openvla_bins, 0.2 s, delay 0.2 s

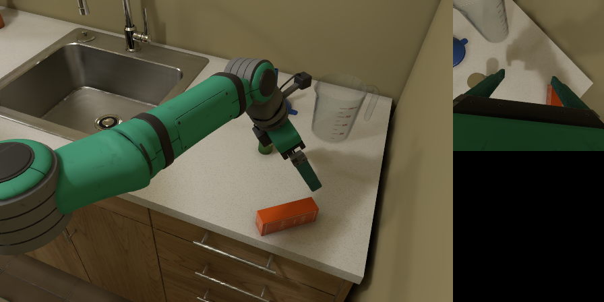R 162 24 844, 45 52 72, 31 67 -68, 128. Camera 678, 2 -71 -70

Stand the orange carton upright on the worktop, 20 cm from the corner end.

125 125 121 142 146 147 227
